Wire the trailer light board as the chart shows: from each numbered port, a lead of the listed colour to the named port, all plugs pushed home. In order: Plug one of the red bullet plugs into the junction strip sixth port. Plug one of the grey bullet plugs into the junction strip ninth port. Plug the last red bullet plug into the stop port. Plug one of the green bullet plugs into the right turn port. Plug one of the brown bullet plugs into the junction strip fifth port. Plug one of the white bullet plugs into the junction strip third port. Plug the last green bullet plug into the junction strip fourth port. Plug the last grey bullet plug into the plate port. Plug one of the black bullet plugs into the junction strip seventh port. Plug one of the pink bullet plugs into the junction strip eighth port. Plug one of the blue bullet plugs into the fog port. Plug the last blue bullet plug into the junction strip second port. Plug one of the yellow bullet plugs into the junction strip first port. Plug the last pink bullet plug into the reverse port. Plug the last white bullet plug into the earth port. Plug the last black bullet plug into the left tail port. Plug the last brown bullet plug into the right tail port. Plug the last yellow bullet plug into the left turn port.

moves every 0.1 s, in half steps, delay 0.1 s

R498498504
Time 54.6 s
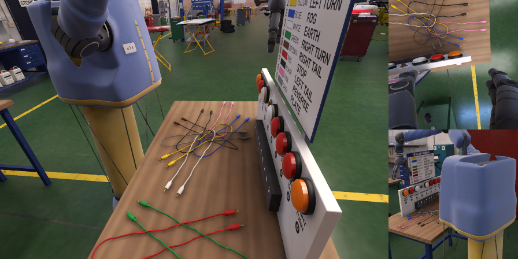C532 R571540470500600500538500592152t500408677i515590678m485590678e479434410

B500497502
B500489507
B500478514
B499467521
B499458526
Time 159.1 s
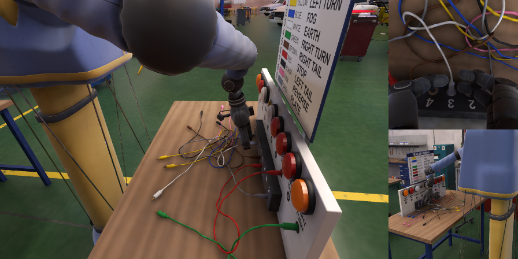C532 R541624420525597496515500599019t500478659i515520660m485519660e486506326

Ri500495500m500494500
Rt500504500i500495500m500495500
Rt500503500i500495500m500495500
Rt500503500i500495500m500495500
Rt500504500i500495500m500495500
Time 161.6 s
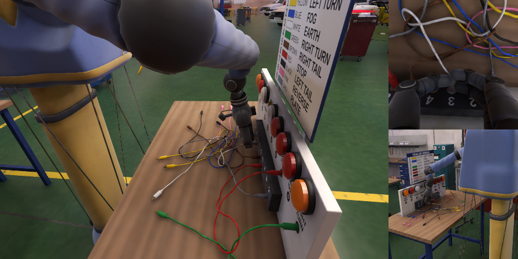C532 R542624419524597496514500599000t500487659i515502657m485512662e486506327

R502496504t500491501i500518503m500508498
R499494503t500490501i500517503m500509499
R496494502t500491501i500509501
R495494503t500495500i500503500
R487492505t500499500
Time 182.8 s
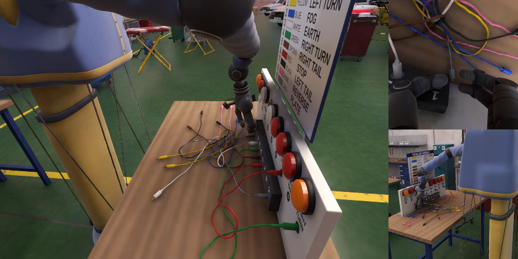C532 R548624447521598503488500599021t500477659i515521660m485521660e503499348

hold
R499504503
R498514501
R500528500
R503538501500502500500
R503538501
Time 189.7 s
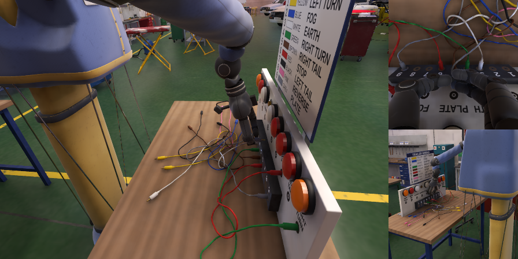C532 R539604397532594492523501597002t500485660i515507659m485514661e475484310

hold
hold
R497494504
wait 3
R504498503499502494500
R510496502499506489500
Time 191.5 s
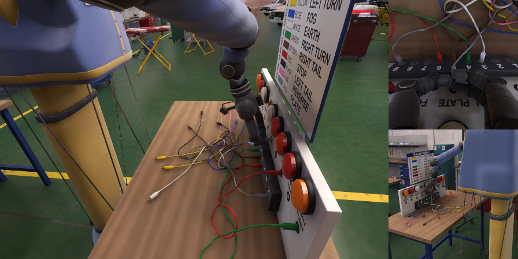C532 R545604397536593491525500597002t500485660i515507659m485514661e476485311

Rt500506496
Rt500507496i500497499m500493497
Ri500497498
Rt500511493i500494497m500490495
R501496502501500506500t500517488i500489493m500485491
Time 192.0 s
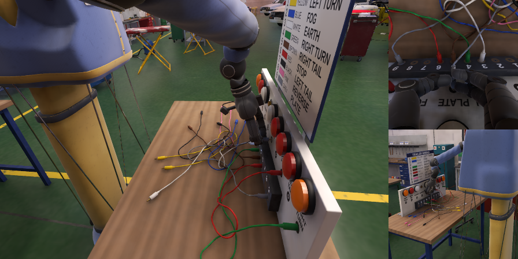C532 R545604397536593491525500597002t500485660i515506659m485513661e476485311

R501494502503500510500t500521485i500486491m500481489
R502496504503500510500t500520487i500488493m500483491
R504498503501500506500t500522485i500487492m500481490
R504498503500500504500t500522484
R504498503m500480490
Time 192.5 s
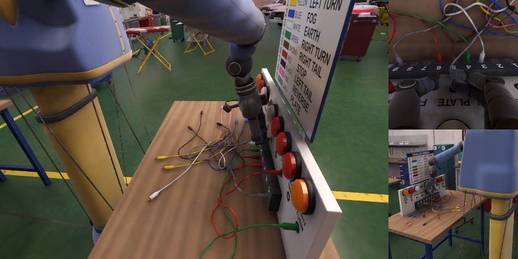C532 R545603396531595492525500597000t500486661i515503659m485513660e477485311

R505498502501500502500t500523483i500487491
R510498502
R513498500
R516498500e504494503
R518498500e503494501
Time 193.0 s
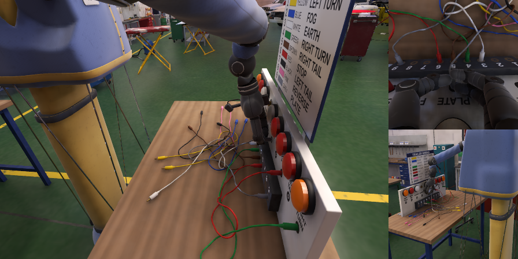C532 R546603396529595493525500597000t500485661i515502659m485512659e477485312

R518498500
R517496498
R515496499t500522484i500490492m500483492
R511496499t500511491i500500497m500492496
R506496499t500498496i500513501m500504500
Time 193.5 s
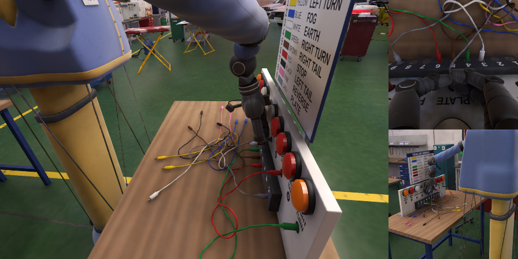C532 R547604396530595492526500597000t500485661i515503659m485512659e478484312

R504496500t500492498i500516501m500509501
R503496501t500491499i500518502m500509502
R495496503t500493500i500511501
R488492504t500498500i500504501m500504501
R485488506m500503500
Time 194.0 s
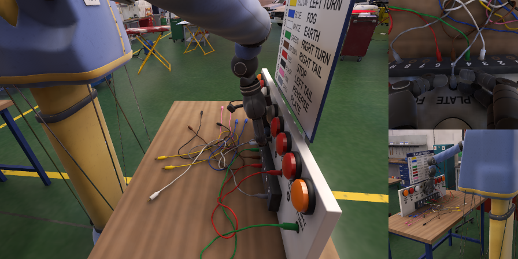C532 R548604396530595493525500597022t500477659i515522660m485521660e478484312

R480486506i500499500m500500499
R478482505m500499500
R482482505m500499500
R488486504
R493492504
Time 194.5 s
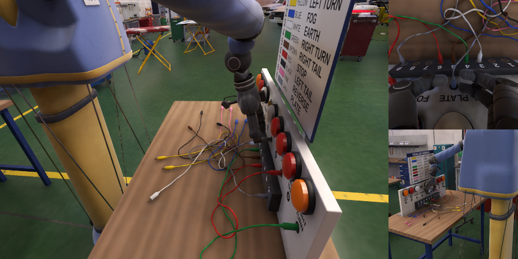C532 R544600397530595493525499597022t500477659i515521660m485521660e476482311

R495496503
hold
R496496502
hold
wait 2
R494496506
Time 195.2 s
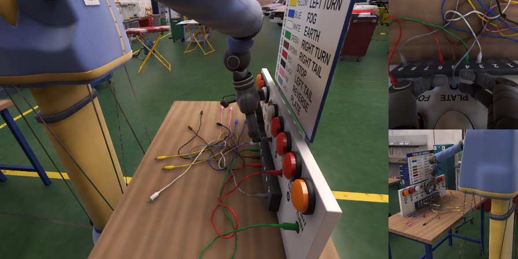C532 R543599397529595493525500597022t500477659i515521660m485521660e476482311

R487496509
R475496525500496500500
R466498543500488500500
R460504562498466501500e509506509
R463510574499444503500e504508503
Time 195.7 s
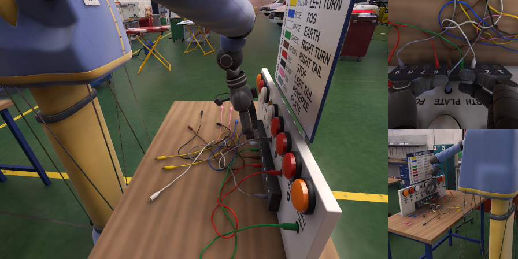C532 R536600405530595496514500599022t500477659i515521660m485521660e478483312

R467510574499430503500
R472510567501426502500
R478512564501426502500
R479512563499426503500e503510501
R482512564499426503500e512508514
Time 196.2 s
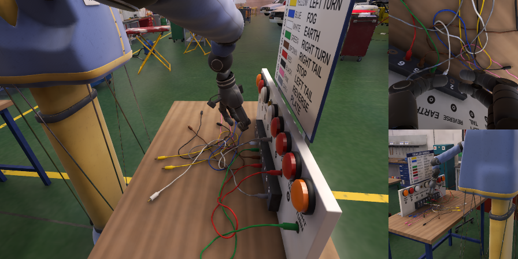C532 R530603421525596512456501590022t500477659i515521660m485521660e479486313

R483514566499426503500e518504517
R483516566499426503500
R483516566498426501500
R484516568498424501500
R483516566498426501500e542498550
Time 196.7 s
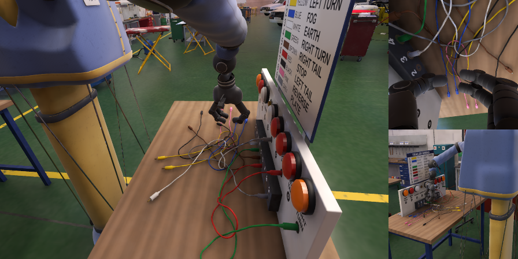C532 R525608439511597523409500542022t500477659i515521660m485521660e486487321

R483516566498426501500
R486518567498426501500
R487518568497426499500
R486520567497426499500e553492583
R484522568497426499500e553490592
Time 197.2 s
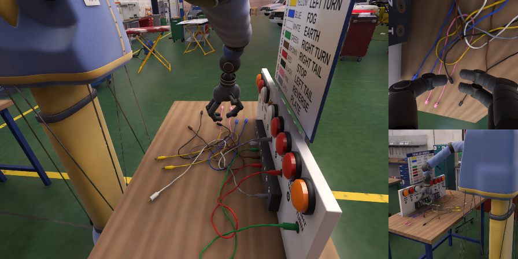C532 R521614458492597522405500468022t500477659i515521660m485521660e502486344

R486526571497430499500e551496600
R484530572499446498500
R485534569499466498500
R488530545499484498500
R495518521
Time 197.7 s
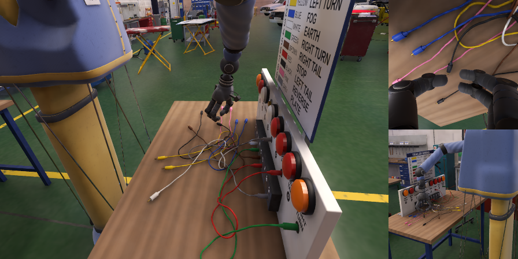C532 R517623474485598516427500432022t500477659i515521660m485521660e512488366

R497506506
hold
hold
hold
R498504496497506499500
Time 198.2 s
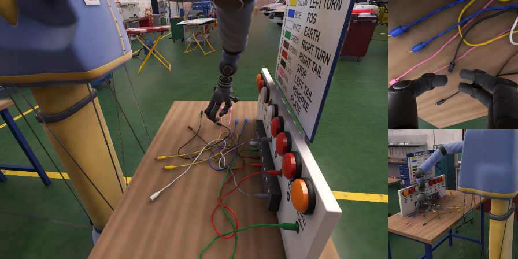C532 R517624475485598516427500432022t500477659i515521660m485521660e513489367

R500510487494512501500
R501526481488526502500
R504538482483538502500
R509542491487530500500
R513536502493514499500
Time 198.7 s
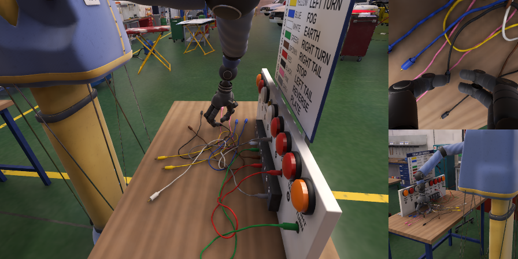C532 R518631470487599510414493450022t500477659i515521660m485521660e513495369

R510524506497504499500
R506510506
R502502504
hold
hold
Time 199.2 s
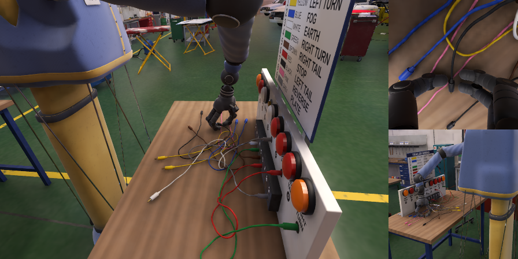C532 R520635471487599509413493452021t500477659i515521660m485521660e513497371

Rt500505500i500495500m500495500
hold
Rm500495500
R498500501t500503500i500496500m500495500
Rt500503500i500496501m500495500
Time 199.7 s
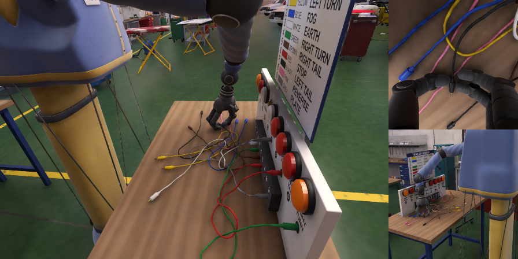C532 R520635471487599509413493452012t500482659i515517659m485516660e513497371

Rt500503500i500496501m500495500
Rt500504500i500496501m500499500
Rt500499499i500495500
Ri500495500
Ri500495500m500500499
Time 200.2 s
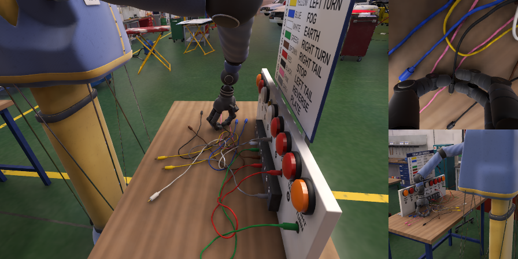C532 R520635471487599509413493452007t500484659i515512660m485514661e513497371

hold
Ri500496501
Ri500496501
Rt500501500i500496501
Ri500496500
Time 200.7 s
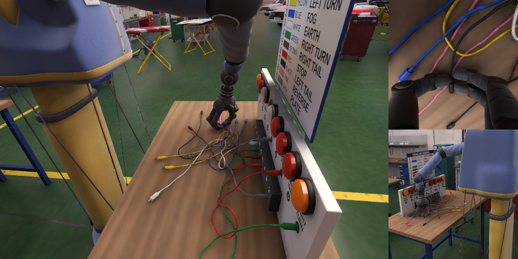C532 R520635471487599509413493452006t500482658i515507660m485514660e513497371

Rt500502500i500500501
Rt500505498i500498499m500497499
Rt500507497i500496498m500495498
R497498504t500508496i500495497m500494497
R497492504t500506497i500496498m500495498
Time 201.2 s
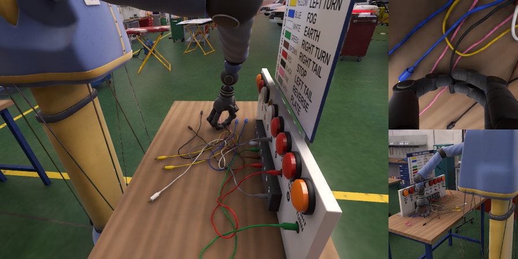C532 R520635471487599509413493452002t500484658i515506659m485513659e513497371

R499484503t500506497e502488499
R499476503t500504498i500497499m500496499e502482495
R499470503i500498500m500498500e502480495
R496466502
R496466502t500504498i500497499m500497499
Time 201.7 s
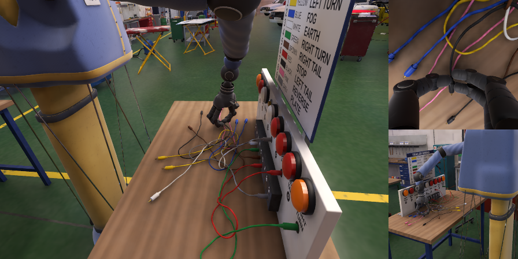C532 R520630471487599509413493452002t500484659i515506660m485512660e513494371

R498472501
R499480503
R499490503
hold
hold
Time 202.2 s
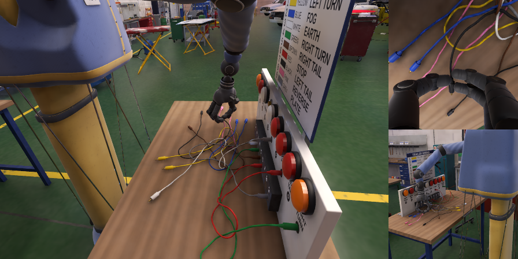C532 R520625471487599509413493452002t500484659i515506660m485512660e513490369

hold
hold
hold
hold
hold
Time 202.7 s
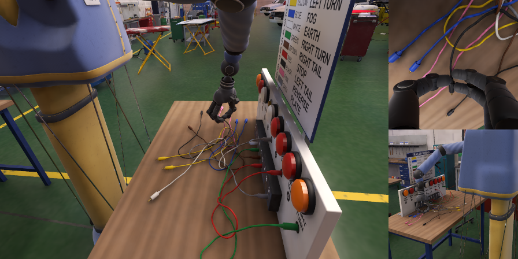C532 R520625471487599509413493452002t500484659i515506660m485512660e513490370

hold
hold
hold
hold
hold
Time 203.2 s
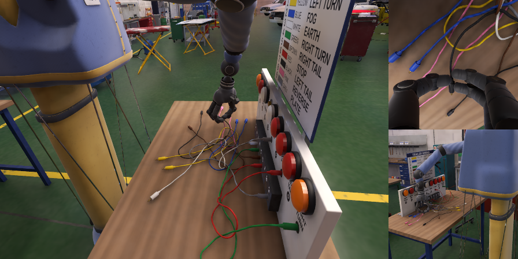C532 R520625471487599509413493452002t500484659i515506660m485512660e513490370

R498504501
R498510501
R499522503
R499530503
R499530503
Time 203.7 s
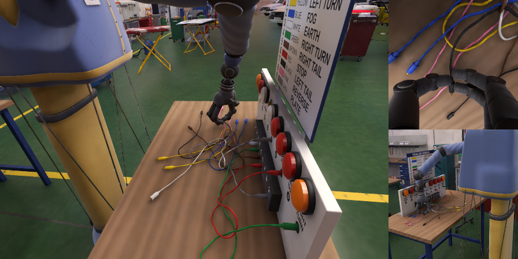C532 R520629471487599509413493451002t500484659i515506660m485512660e513492370

R496526502
R496516502
R499508503
Rt500502498i500502499m500500499
R498496501t500497499i500509500m500505500
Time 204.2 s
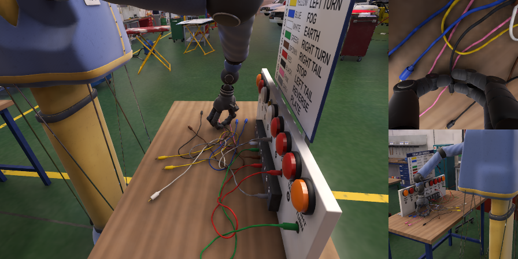C532 R520634471487599509413493451002t500484659i515506660m485512660e513497371

R498494501t500494500i500514500m500508500
Rt500493500i500513500m500508500
R499496503t500496500
R499494503
R499488503
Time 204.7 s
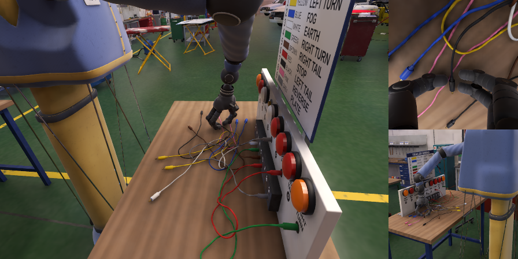C532 R520634471487599509413493452020t500478658i515521660m485521660e513496371

R498480501
R498466501
R496458502
R497464504e503474496
R499476503
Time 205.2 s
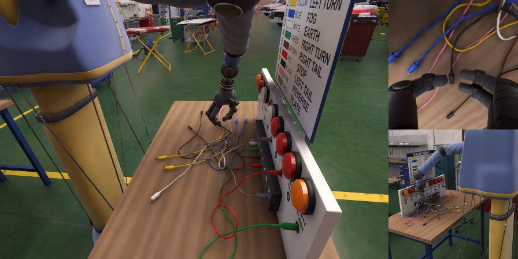C532 R520626471487599509413493451021t500478658i515521660m485521660e513492369

R499486503
hold
hold
R495502498
R492510493498496496500
R488520486496490493500
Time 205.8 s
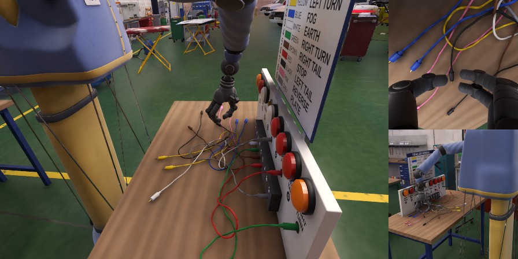C532 R520624471487599509413493452021t500478658i515521660m485521660e513490369

R486530482495486491500
R490530485496490493500
R493526490498496496500
R496516497
R498508501
